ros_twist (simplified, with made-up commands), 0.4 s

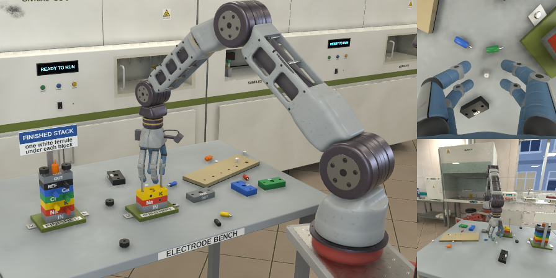R 652 -520 51, 0 0 -100, 44 90 0, 48, tips 18 -32 146, 18 31 146, -18 32 146, -18 -32 146. Base. Camera 900 1036 699, -24 -91 -32, -97 25 3

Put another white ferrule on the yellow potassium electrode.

twist: {linear: {x: 0.001, y: -0.001, z: -0.015}, angular: {x: 0.00, y: 0.00, z: 0.01}}
gripper: {position: 0.047}
thumb: {thumb_x: 0.000, thumb_y: 0.004, thumb_z: 0.000}
index: {index_x: 0.000, index_y: 0.000, index_z: 0.000}
middle: {middle_x: 0.000, middle_y: -0.003, middle_z: 0.000}
ring: {ring_x: 0.000, ring_y: 0.005, ring_z: 0.000}
cmd_vel: {linear: {x: 0.000, y: 0.000}, angular: {z: 0.000}}
